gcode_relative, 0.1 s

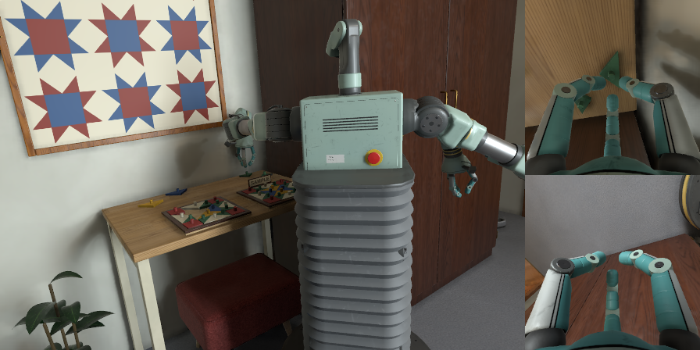R 320 -384 6, 14 -25 -96, 16 96 -22, 22, tips 0 -19 146, 16 9 146, -16 9 146. L 593 533 66, 4 4 -100, 36 93 5, 22, tips 0 19 147, 16 -9 146, -16 -9 146. Base. Camera -1067 -23 462, 93 27 -26, 25 -96 -9

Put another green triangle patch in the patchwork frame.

T1 G91 G1 X0.0 Y0.0 Z0.0 A0.0 B0.0 C0.0 S22.0
T2 G91 G1 X0.3 Y-0.1 Z-8.7 A0.0 B0.0 C0.0 S22.0
